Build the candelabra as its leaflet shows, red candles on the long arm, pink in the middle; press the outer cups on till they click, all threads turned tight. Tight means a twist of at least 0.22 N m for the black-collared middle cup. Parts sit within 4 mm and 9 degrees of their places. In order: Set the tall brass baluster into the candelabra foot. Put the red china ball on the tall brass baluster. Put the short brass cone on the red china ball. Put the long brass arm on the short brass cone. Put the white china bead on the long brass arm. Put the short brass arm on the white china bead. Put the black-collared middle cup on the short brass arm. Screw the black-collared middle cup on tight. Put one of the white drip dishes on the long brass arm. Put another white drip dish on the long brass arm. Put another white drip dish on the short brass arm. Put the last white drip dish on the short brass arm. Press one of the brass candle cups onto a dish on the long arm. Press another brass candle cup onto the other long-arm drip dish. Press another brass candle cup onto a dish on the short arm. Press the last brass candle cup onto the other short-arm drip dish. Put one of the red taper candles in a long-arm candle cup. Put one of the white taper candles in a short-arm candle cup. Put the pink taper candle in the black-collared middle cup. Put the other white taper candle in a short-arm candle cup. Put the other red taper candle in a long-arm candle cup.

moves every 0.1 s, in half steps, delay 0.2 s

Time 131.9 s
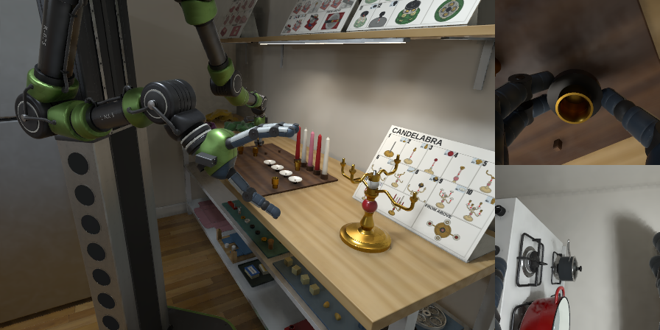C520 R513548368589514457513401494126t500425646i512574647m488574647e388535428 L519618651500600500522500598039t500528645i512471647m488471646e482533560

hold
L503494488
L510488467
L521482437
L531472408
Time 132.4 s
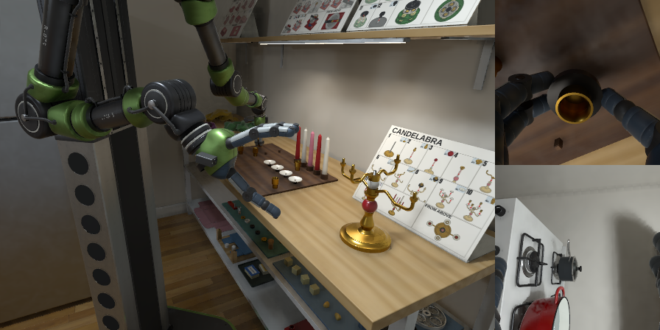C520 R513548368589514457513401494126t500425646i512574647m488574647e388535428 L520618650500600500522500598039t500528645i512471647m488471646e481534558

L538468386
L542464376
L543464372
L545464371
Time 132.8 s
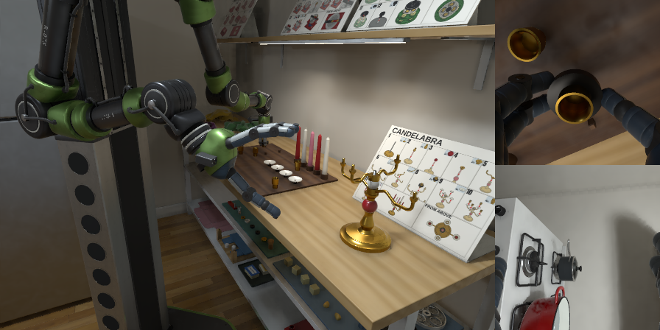C520 R513548368589514457513401494126t500425646i512574647m488574647e388535428 L526613632500600500522500598039t500528645i512471647m488471646e478542542

L545464371
L545464371
L545464371498500502500
L545464371t500485496
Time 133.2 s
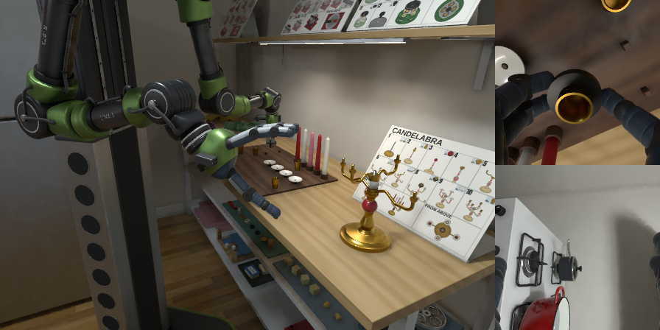C520 R513548368589514457513401494126t500425646i512574647m488574647e388535427 L534607611500600501522499598039t500528645i512471647m488471646e473546528

L543464370
L543464370
L545464371
L545464371
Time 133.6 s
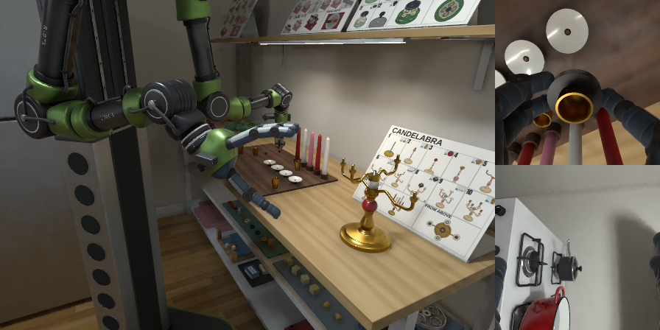C520 R513548368589514457513401494126t500425646i512574647m488574647e388535427 L542601589499600501522500598039t500528645i512471647m488471646e469548520

L545466371
L545466371
L547464371498498500500
L545464371
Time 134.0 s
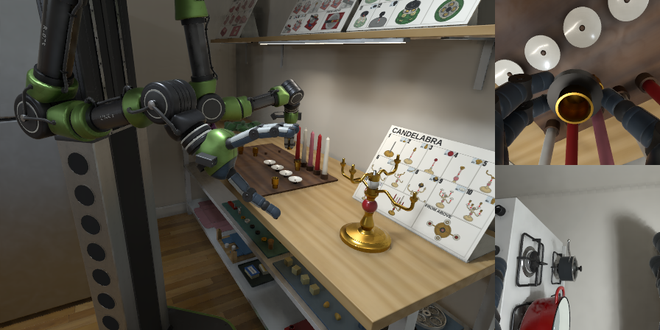C520 R513548368589514457513401494126t500425646i512574647m488574647e388535427 L550596567499600501521500598039t500528645i512471647m488471646e467548516

L547464371
L547464371
L547464371498500502500
L545464371
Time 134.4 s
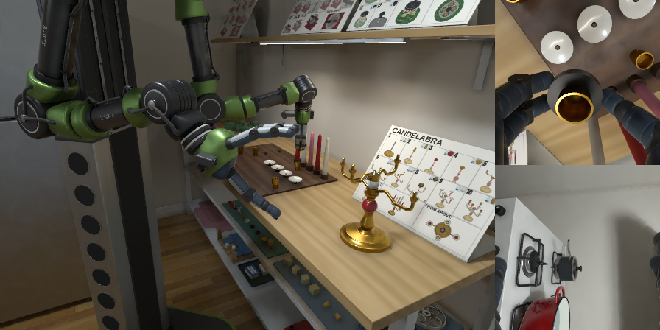C520 R513548368589514457513401494126t500425646i512574647m488574647e388535427 L558590545499600501521499598039t500528645i512471647m488471646e470548515

L547464371
L547464369
L547464369
L545464371
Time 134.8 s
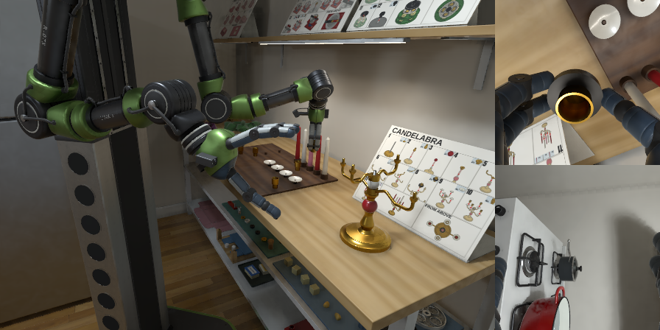C520 R513548368589514457513401494126t500425646i512574647m488574647e388535427 L566584523498600501520500598039t500528645i512471647m488471646e479546512

L545462371
L545462371
L543462372498502498500
L543462372496504494500
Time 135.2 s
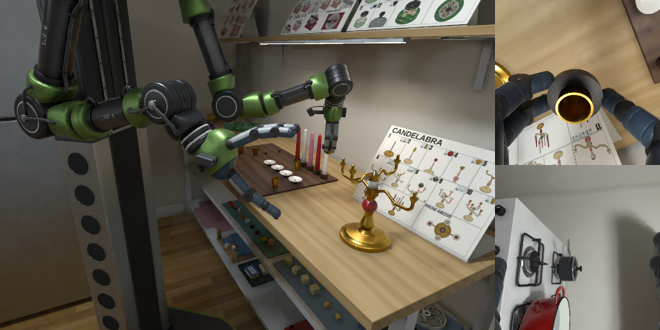C520 R513548368589514457513401494126t500425646i512574647m488574647e388535427 L574578501498600501520500598039t500528645i512471647m488471646e490543505

L541462374496508492500
L541462374495508490500
L541464374495508490500
L543464374494506492500
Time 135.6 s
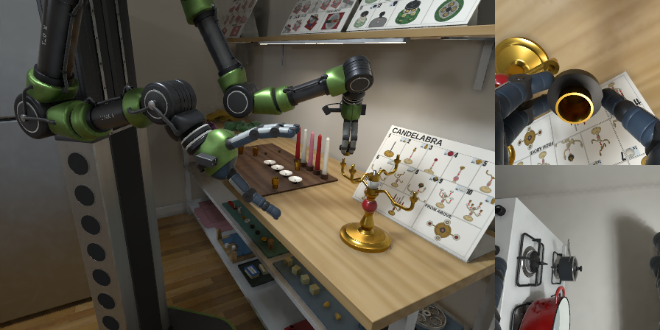C520 R513548368589514457513401494126t500425646i512574647m488574647e388535428 L581572479502600499524500597039t500528645i512471647m488471646e500538496

L544468376
L544474378496500500500
L535492400498494506500
L523514435503488512500
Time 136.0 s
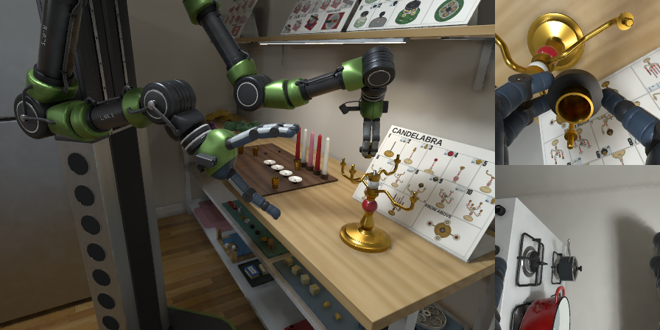C520 R513548368589514457513401494126t500425646i512574647m488574647e388535428 L589567457504600497526502597039t500528645i512471647m488471646e509529485

L510524469505488514500
hold
L498506500
hold
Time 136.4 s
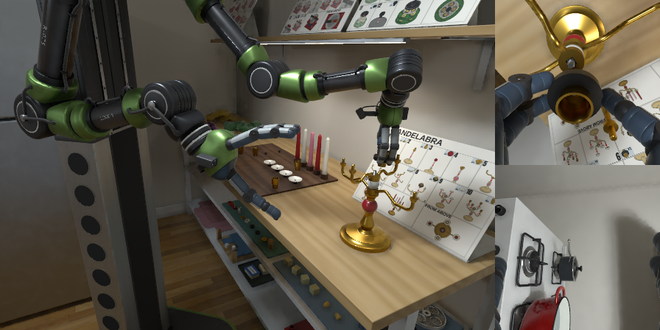C520 R513548368589514457513401494126t500425646i512574647m488574647e388535428 L592570448497600499520501598039t500528645i512471647m488471646e517520478

hold
hold
hold
hold
L498498504
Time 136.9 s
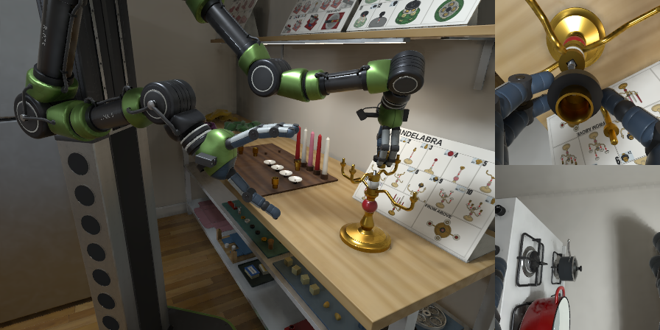C520 R513548368589514457513401494126t500425646i512574647m488574647e388535428 L592570449497600499520501598039t500528645i512471647m488471646e517520478

L498498506
hold
hold
hold
